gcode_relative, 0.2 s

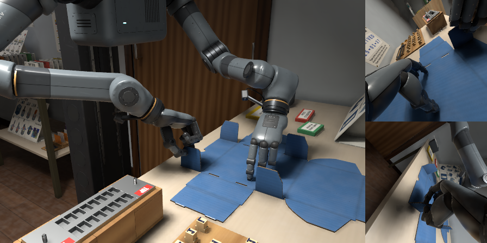R 369 -136 43, 47 -2 -88, 22 97 10, 0, tips 17 38 108, 25 55 109, 6 43 72, -13 40 67. L 527 -56 17, -1 0 -100, -13 99 0, 57, tips 17 4 123, 28 -96 124, 6 -44 75, -13 -40 67. Base. Camera 717 -706 376, -51 79 -34, 84 54 -1

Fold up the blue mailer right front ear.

T1 G91 G1 X6.3 Y-1.5 Z5.8 A0.0 B1.2 C0.1 S0.0
T1 M100 (thumb) 0.9 4.0 -4.7
T1 M100 (index) -1.0 -8.4 -4.7
T1 M100 (middle) 0.0 -0.4 -1.8
T1 M100 (ring) 0.0 0.0 -1.1
T2 G91 G1 X0.0 Y-0.6 Z0.0 A0.0 B0.0 C0.0 S56.6
